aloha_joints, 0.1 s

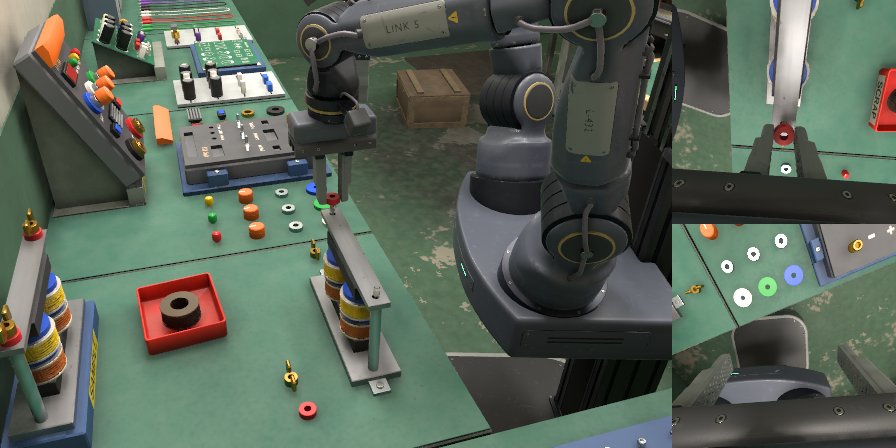R joints -26 9 7 98 -18 84 36, 360 -112 233, 0 0 -100, 0 -100 0, 110. L joints -10 14 11 102 -22 73 137, 402 156 168, 0 0 -100, 95 30 0, 21. Torso joints 397. Base. Camera 378 906 604, 2 -84 -55, -100 -2 0
[-0.171, 0.241, 0.198, 1.779, -0.390, 1.278, 2.384, 0.19, -0.449, 0.156, 0.114, 1.717, -0.313, 1.468, 0.627, 1.00, 0.397, 0.000, 0.000, 0.000]

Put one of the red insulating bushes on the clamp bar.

[-0.167, 0.248, 0.193, 1.798, -0.395, 1.252, 2.388, 0.00, -0.449, 0.156, 0.114, 1.717, -0.313, 1.468, 0.627, 1.00, 0.397, 0.000, 0.000, 0.000]
